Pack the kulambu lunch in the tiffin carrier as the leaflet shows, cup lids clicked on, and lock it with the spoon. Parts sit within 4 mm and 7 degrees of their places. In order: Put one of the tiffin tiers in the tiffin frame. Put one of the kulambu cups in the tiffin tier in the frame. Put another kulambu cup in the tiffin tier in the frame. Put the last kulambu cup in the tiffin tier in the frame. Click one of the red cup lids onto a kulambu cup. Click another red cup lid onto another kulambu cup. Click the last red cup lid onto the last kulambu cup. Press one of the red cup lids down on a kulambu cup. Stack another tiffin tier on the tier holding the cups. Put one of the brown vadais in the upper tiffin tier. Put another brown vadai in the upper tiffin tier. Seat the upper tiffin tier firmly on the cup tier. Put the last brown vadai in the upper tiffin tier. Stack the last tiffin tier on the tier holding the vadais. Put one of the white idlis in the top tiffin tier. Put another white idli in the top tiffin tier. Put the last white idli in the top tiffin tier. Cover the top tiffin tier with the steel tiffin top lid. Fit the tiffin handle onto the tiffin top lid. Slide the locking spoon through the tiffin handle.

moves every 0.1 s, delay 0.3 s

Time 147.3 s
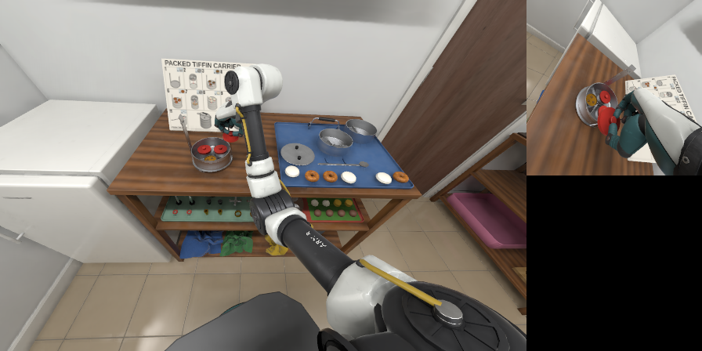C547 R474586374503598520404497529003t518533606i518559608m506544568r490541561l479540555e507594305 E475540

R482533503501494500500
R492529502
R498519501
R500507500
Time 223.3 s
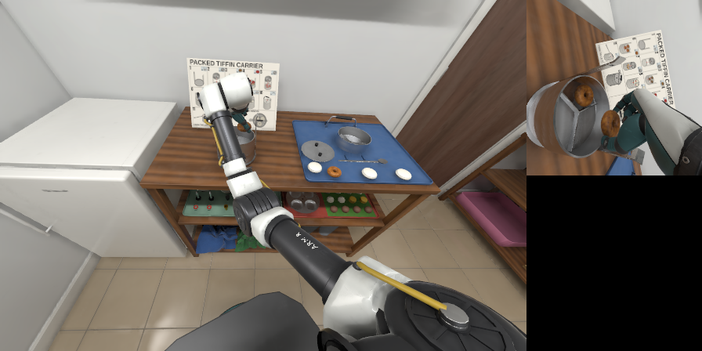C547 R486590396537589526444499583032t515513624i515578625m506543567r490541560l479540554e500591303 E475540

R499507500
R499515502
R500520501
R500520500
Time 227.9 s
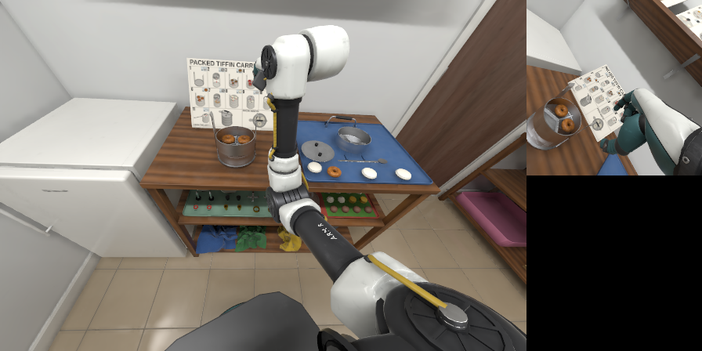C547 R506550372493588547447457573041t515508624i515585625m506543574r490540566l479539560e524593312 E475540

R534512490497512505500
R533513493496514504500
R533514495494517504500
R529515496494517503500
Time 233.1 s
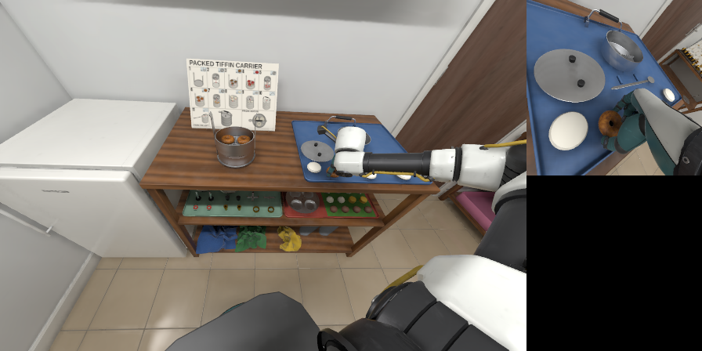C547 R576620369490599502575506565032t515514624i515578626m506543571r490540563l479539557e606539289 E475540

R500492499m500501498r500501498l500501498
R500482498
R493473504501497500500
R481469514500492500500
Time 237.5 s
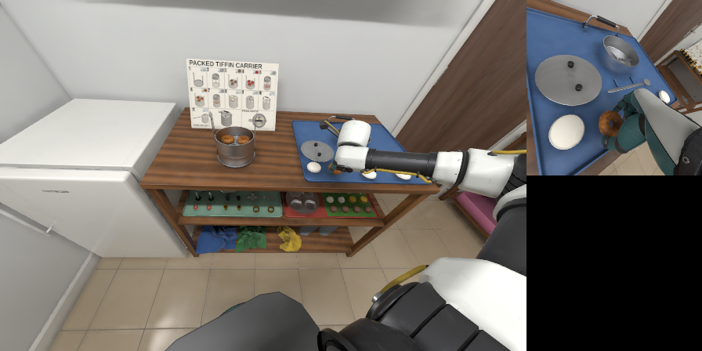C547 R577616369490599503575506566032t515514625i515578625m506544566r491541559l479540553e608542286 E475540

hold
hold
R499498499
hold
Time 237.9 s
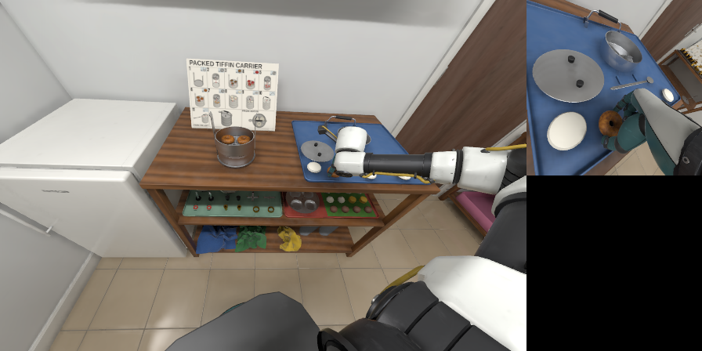C547 R577620369490600503575506565032t515514625i515578625m506544566r491541559l479540553e607540288 E475540

hold
Rt501505500i501496500r500501500
Rt500502500i500499500
Rt500499500i500501500r500499500
Rt500496500i500503500r500499500
Rt500494500i500505500
Ri500505500m500499503r500500502l500500502
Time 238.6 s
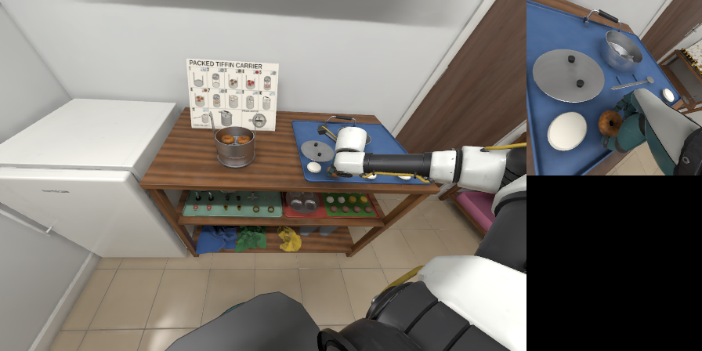C547 R577620369490599503575506566033t515514625i515579625m506544566r491541559l479540553e607540288 E475540

Rt500498500m500499505r500500504
Rm500500506
Rr499500504l500500502
Rm500500503
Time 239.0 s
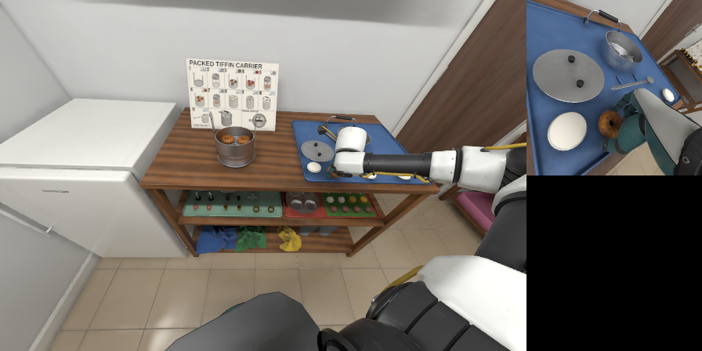C547 R577620369490599503575506566041t515508625i515584625m506544568r491540560l479540554e607540288 E475540

Rl500500502
Rr500500502l500500502
hold
R500496499
R500488498l500499501
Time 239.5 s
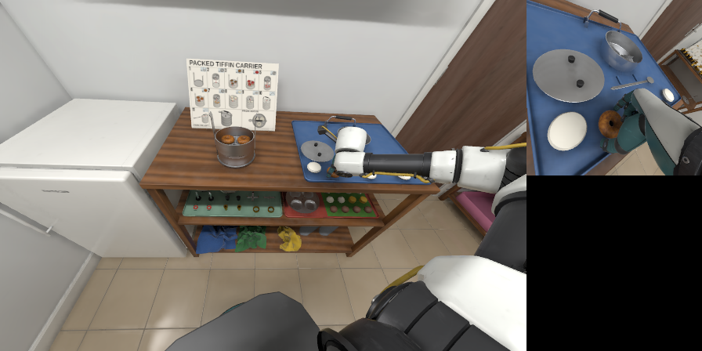C547 R577620369490599503575506566041t515508625i515585625m506543574r490540565l478540558e607540288 E475540

R499479498
R499473499
R499472499
R499481498l501500500
hold
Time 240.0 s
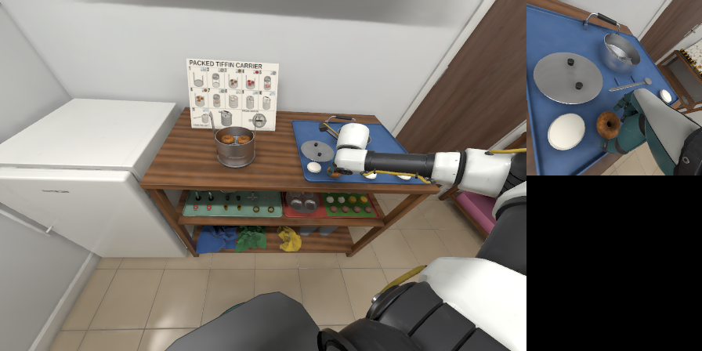C547 R577616369490599503575506566041t515508625i515585625m506543574r490540566l478540559e608542287 E475540

R500498499
hold
hold
hold
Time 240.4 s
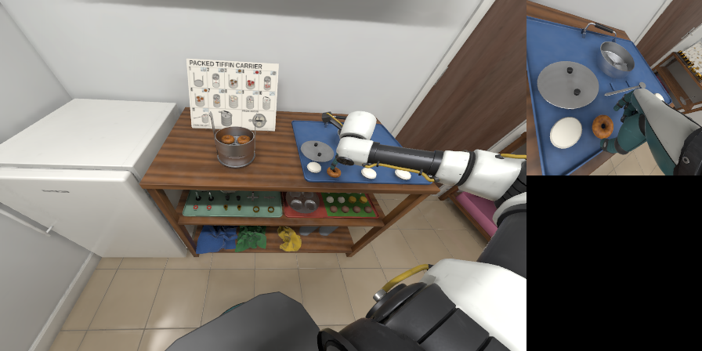C547 R577608369490599503575506566041t515508625i515585625m506543574r490540566l479539559e610545285 E475540

hold
R500496500501500500500
R502494503502500500500
R505493505503500500500
R507491507503499500500
R508490509504499500500
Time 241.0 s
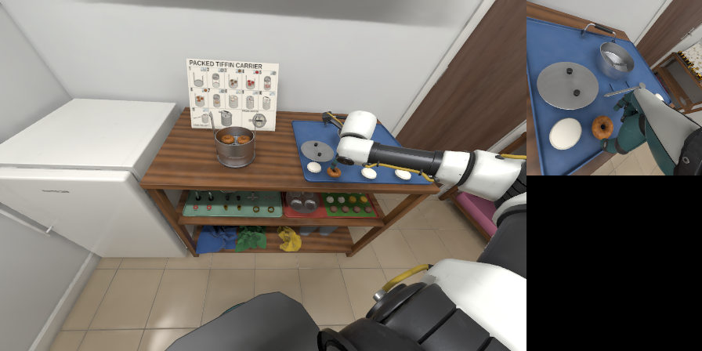C547 R577608369490599503575505566041t515508625i515585625m506543574r490540566l479539559e610545285 E475540

R510488510505499500500
R511487511505499500500
R511488512505499500500e498534497
R511488513506499500500e495537501
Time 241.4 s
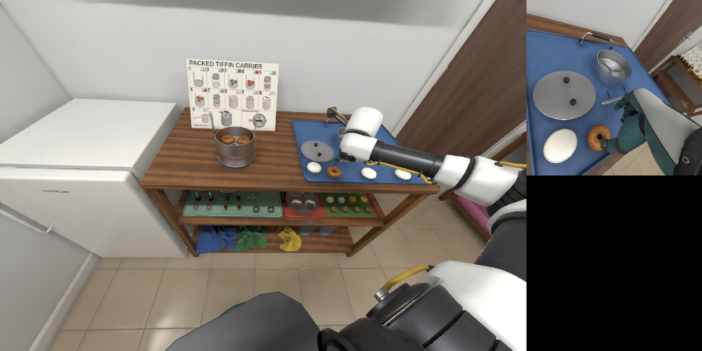C547 R580605374490599508575502566041t515508625i515585625m506543574r490540566l479539559e611549283 E475540

R510490513505500500500e490541501
R509491513505500500500e487540505
R505494513504499500500
R502494513503499500500
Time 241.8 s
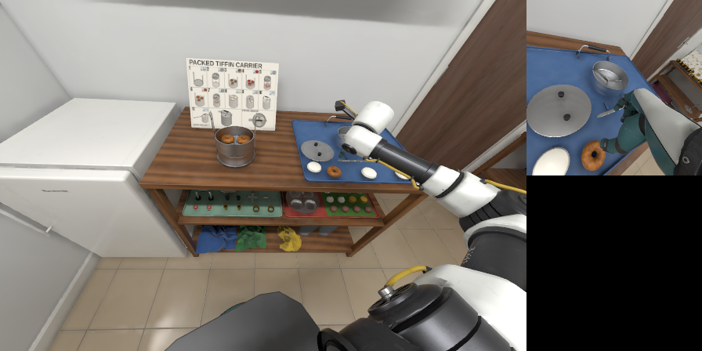C547 R585600379490598515574497568041t515508625i515585625m506543574r490540566l479539559e610563282 E475540

R497497513502498500500
R491498514501497500500
R484498514500497500500
R477497514499496500500
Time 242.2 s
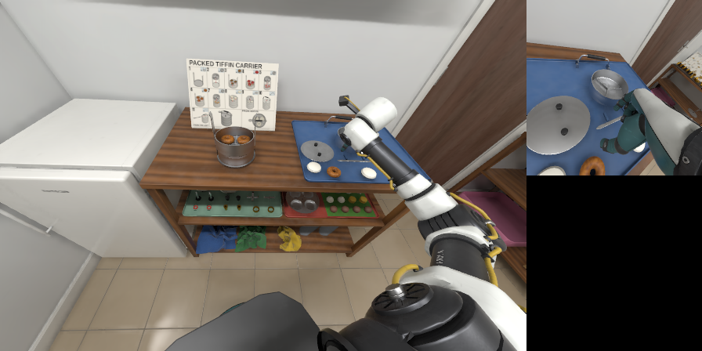C547 R588598385489597520573495568041t515508625i515585625m506543574r490540566l479539559e603580286 E475540

R471495514499494499500
R465493513498493499500
R460490512497492499500
R457487511497491499500
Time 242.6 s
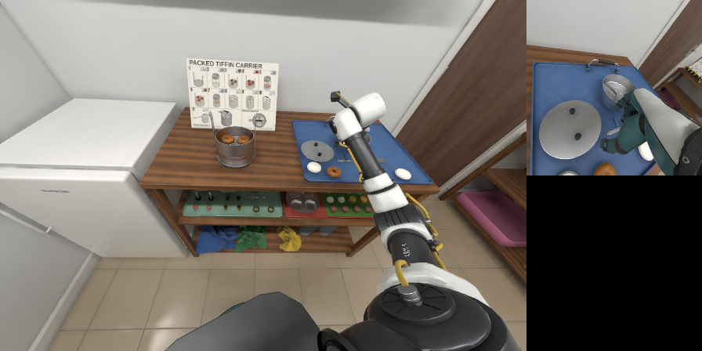C547 R580598392487598518569496573041t515508625i515585625m506543574r490540566l479539559e587593295 E475540

R454483509497491499500
R453480507497490499500
R453477505498489498500
R456476502498490498500
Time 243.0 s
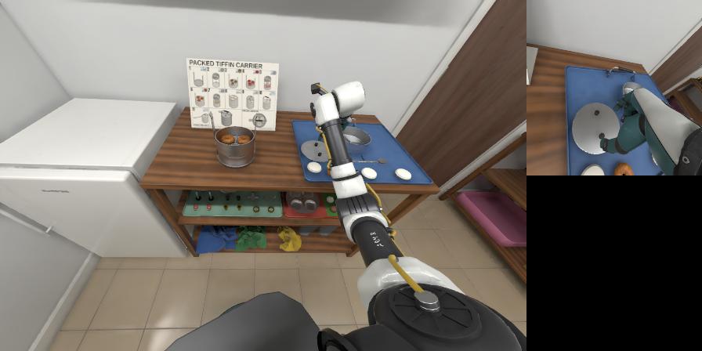C547 R564594397487598512559498581041t515508625i515585625m506543574r490540566l479539559e566596306 E475540

R458475500498490498500
R461475499499491497500
R466477498499492497500
R471480497499493498500
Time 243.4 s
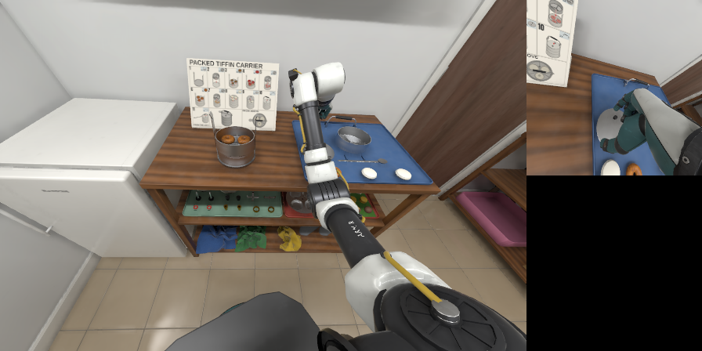C547 R545585399488599506546500589041t515508625i515585625m506543574r490540566l479539559e546591314 E475540

R477483497499494499500
R483486497500495499500
R490490497
R495495497
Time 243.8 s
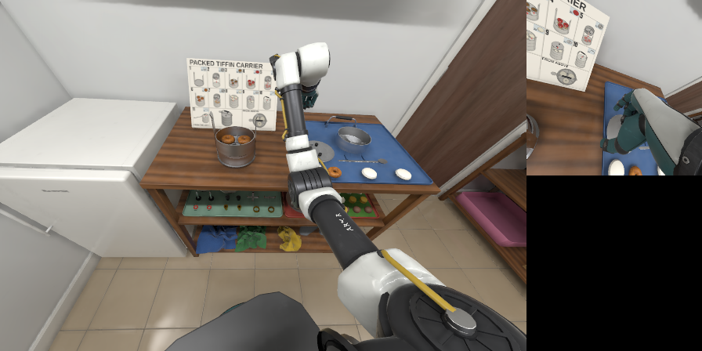C547 R531577399491600503536500593041t515508625i515585625m506543574r490540566l479539559e532585317 E475540

hold
R499497499
hold
Rt500499500i500499500
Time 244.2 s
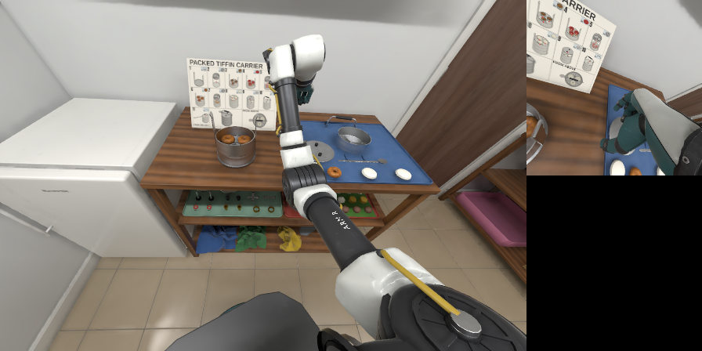C547 R528574398491600503533500594041t515508625i515585625m506543574r490540566l479539559e528582318 E475540

R496498502500499500500t500510500i500488500
R489498509500498500500
R479501516500496500500t500509500i500488500
R470506522500494500500t500509500i500488500
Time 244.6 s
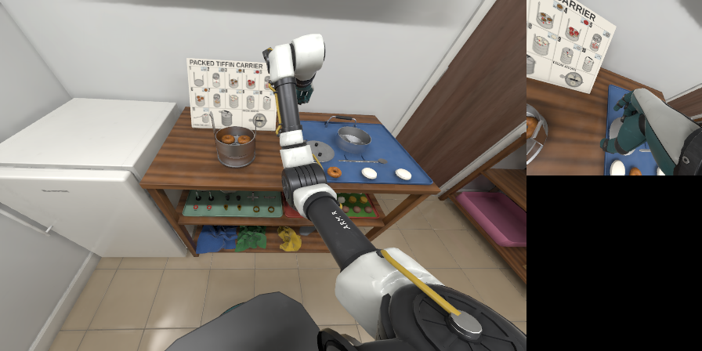C547 R528574399491600503533500594040t515508625i515584625m506543574r490540566l479539559e528582318 E475540

R464511524501493500500t500509500i500495500
R459513523501491501500t500510500i500494500
R456515519501490501500t500505499i501493499r500500499
R455515514501490501500t501514496i503482495m500500497r500500497l500500498
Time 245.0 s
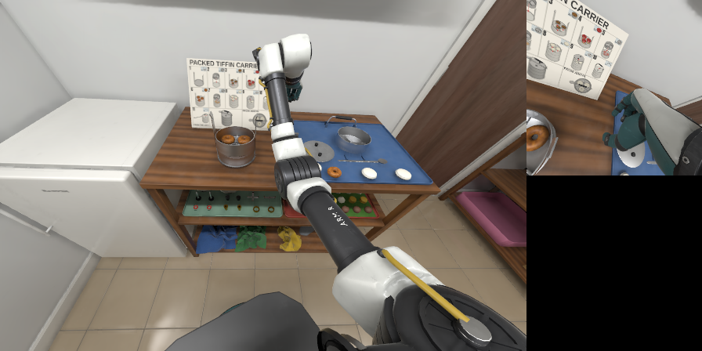C547 R518576407491600502526501597020t515521625i515568626m506543574r490540566l479539559e523577319 E475540

R453516507501490501500t501506498i501494498m499500500r500500499l500499500
R452516501501490501500t501512497i501492497m500500498r500500498l500500498
R455514494501491501500t499495502i498510503m500500502r500500502l500500502
R460512488501493501500
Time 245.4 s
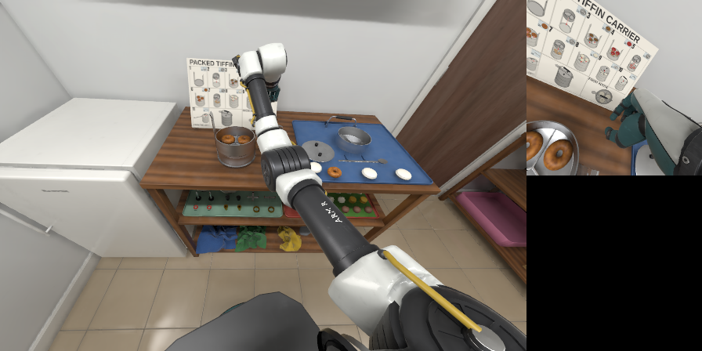C547 R502582414490600500514501599006t515530624i516559624m506543573r490540565l479539559e515569319 E475540

R470510486501495501500t499492502
R478507487501497501500
R488504490500498501500
hold
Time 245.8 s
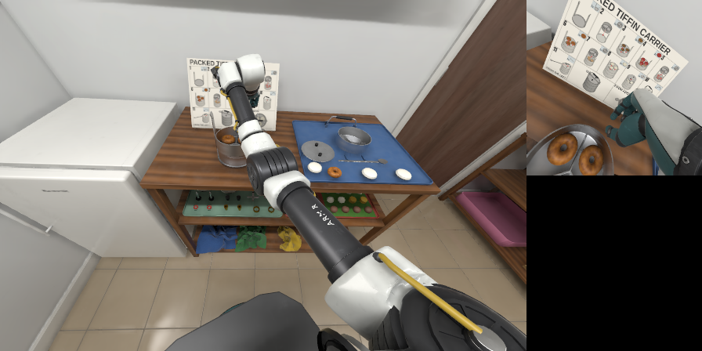C547 R482589412489599500500500600006t515531624i515562625m506543574r490540566l479539560e507569316 E475540

R499499497
hold
hold
R499499498
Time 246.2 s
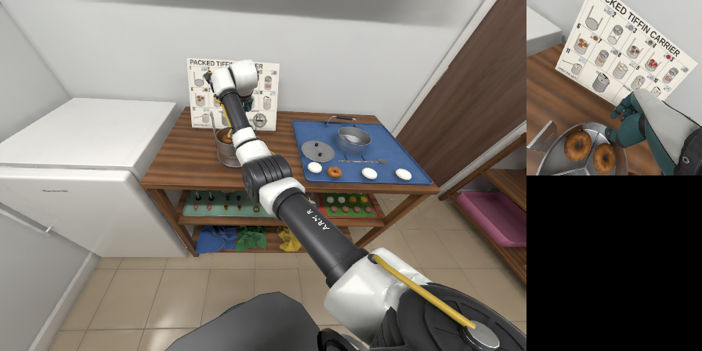C547 R478591410488599500498500600009t515529624i515563625m506544574r490540566l479539560e504573314 E475540

R499504498
R500511498
R500514498
R500513498
R500511498
R500508498
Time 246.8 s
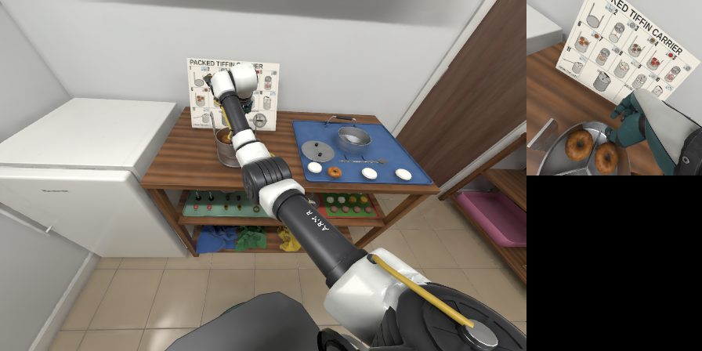C547 R478594410488599499498500600009t515529624i515563625m506544574r490540566l479539560e504574313 E475540

R500506498
R500504498
hold
hold
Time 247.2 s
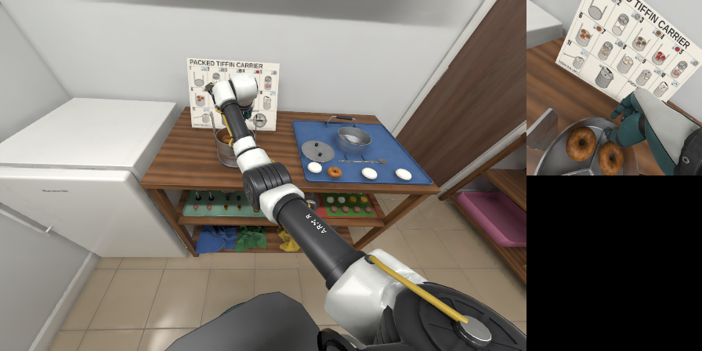C547 R478599409488599499498500600009t515529624i515563625m506544574r490540566l479539560e505578312 E475540

hold
Rt500505500i500496500
hold
Ri500495500
Rt500504500i501495500
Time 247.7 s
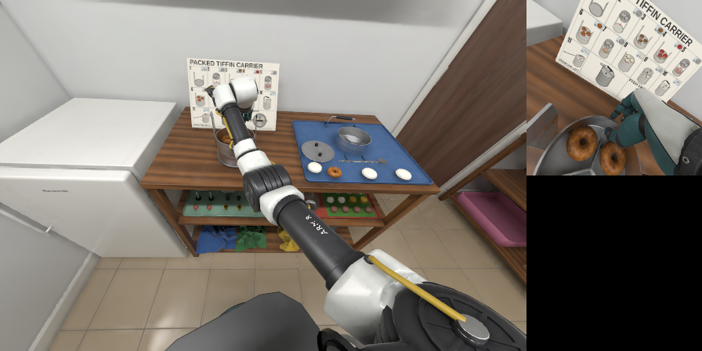C547 R478601409488599499498500600009t515529624i515563625m506544574r490540566l479539560e505579312 E475540

Rt500504500i501495500
Ri501495500
Rt500504500i500495500
Rt500504500i500495500
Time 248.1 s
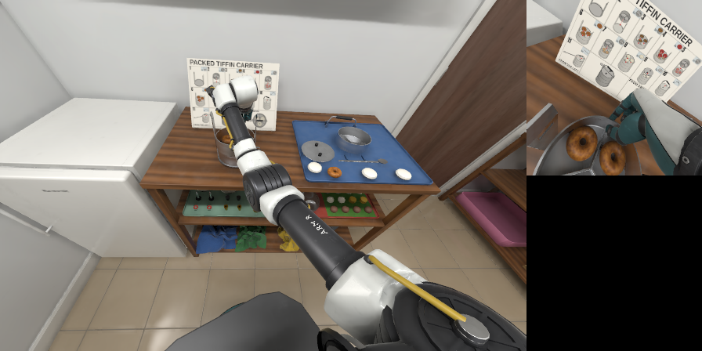C547 R478601409488599499498500600000t515535624i516557626m506543574r490540566l479539560e505579312 E475540

Rt500504500i500499499
R499499498t500502499i501495498
Rt501507497i502491497m500500498r500500498l500500498
Rt501513495i502487495m500500497r500500497l501500497
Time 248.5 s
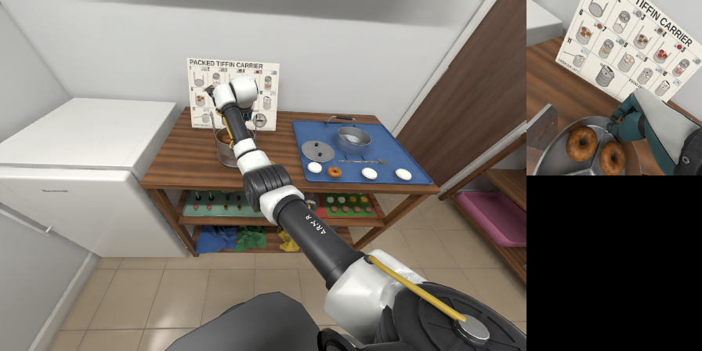C547 R478601409488599499498500600000t515539625i516554626m506543574r490540566l479539560e505579312 E475540

Rt502517494i502488495m500500497
R500497498m500500497r500500497l501501497
R500495497t502515495m500500497r500500497
R500493497m500500497l500500498
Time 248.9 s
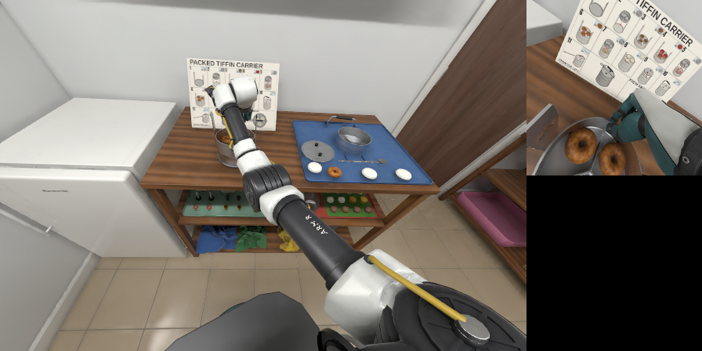C547 R478601409488599499498500600000t515537624i517550625m506544572r490540564l479539558e505579312 E475540

R500493497t502515494m500500497r500500497l500500498
R500493498
R500493498m500500497r500501497l500501498
R499492498
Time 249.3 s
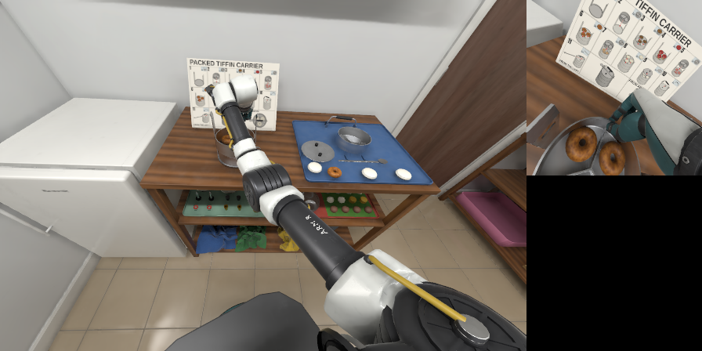C547 R478600409488599499498500600000t515539624i517551626m506544568r490540561l479540555e505579312 E475540

R499493498t502514495m500500497r500501498l500501498
R500494498
hold
R500497498m500501499r500501499l500501499
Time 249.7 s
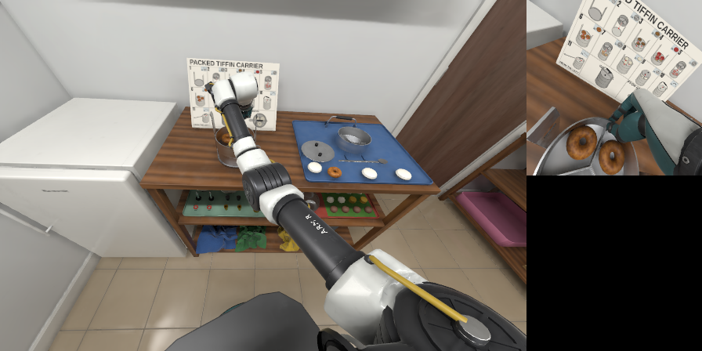C547 R478598409488599499498500600000t515539624i517552626m506544565r490541558l478541553e505578312 E475540

hold
hold
Rr499501499
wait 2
R500498500
R500498502
R500498503
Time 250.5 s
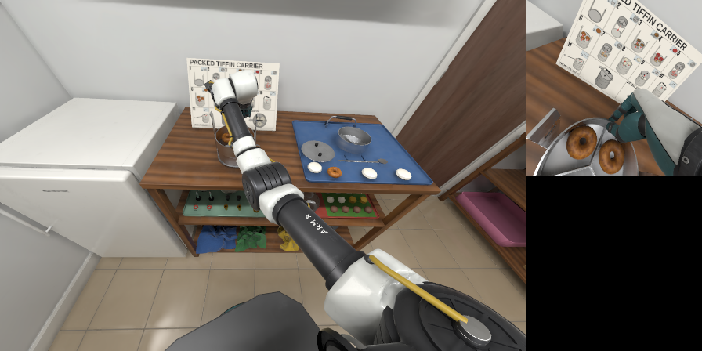C547 R478597409488599500498500600000t515539624i517551626m506545563r490542556l478542551e505578312 E475540

R499498502
R500498502
R500498502
hold
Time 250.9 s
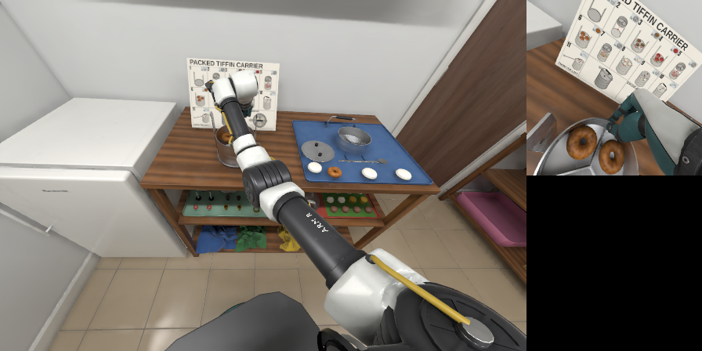C547 R478598410488599499498500600000t515539624i517551626m506545563r490542556l478542551e505576313 E475540

hold
hold
hold
Rt503515494
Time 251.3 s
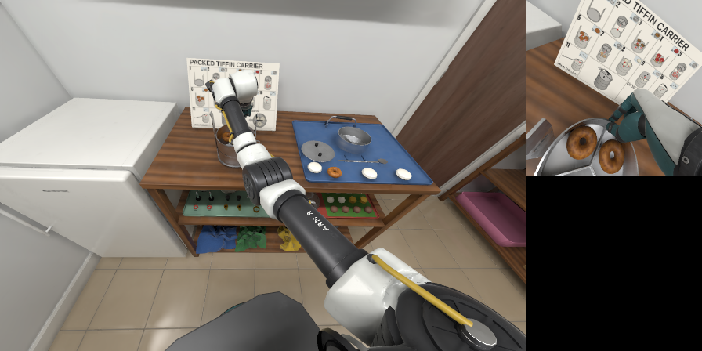C547 R478598411488599499498500600000t515539624i517551626m506545563r490542556l478542551e505575313 E475540

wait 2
R500499498
R499500498
R499501498
R499501498
R500501498
R500501498
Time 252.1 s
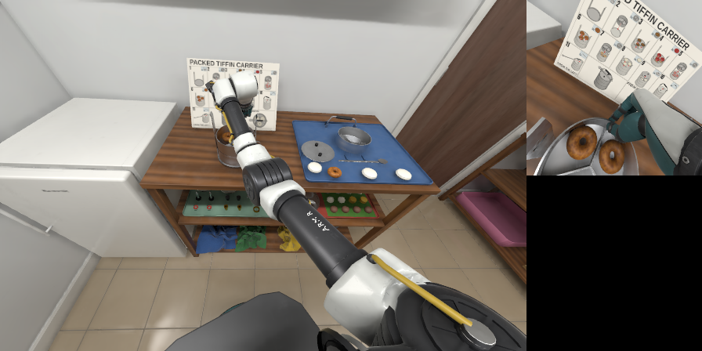C547 R478598411488599500498500600000t515539624i517551626m506545563r490542556l478542551e505575313 E475540

hold
hold
hold
hold
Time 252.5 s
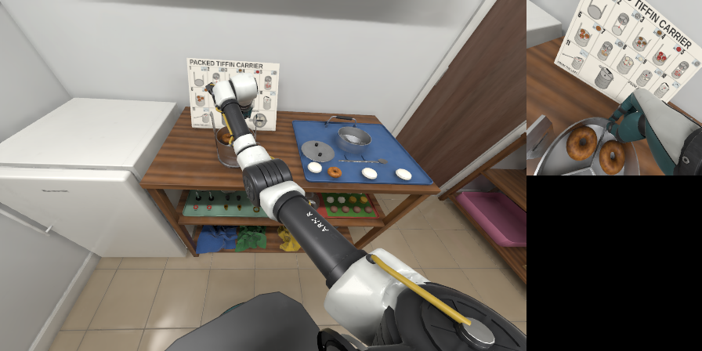C547 R478600411488599499498500600000t515539624i517551626m506545563r490542556l478542551e505576313 E475540

hold
Rt502508498i501494498
Rt500501500i500499500
Rt500498500i500502500
Rt500496500i499504500
Rt500491499i499512499m500499503r500499502l500499501
Rt500491500i498512499m500497504r501497503l501498505
Rt500496500i499508500m500499506r500498506l500499503
Ri500502500r500499504l501498505
Ri500499500m500500503r500500503l501499504
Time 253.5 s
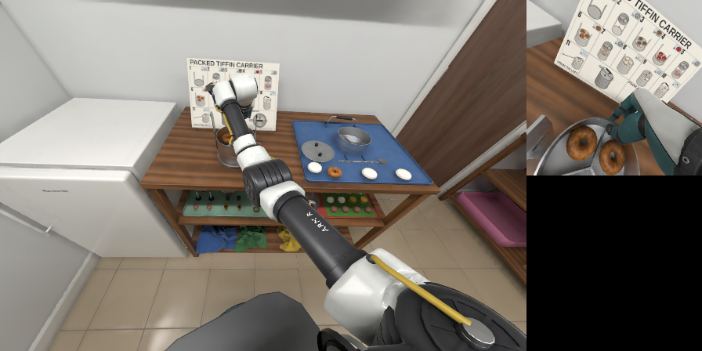C547 R478600411488599499498500600001t515534624i516556626m506544564r490542556l478542551e505576313 E475540

Rm500500502r500500502
Rm500500502r500500502l500500502
Rm500500502r500500502l500500502
Rm500500502r500500502
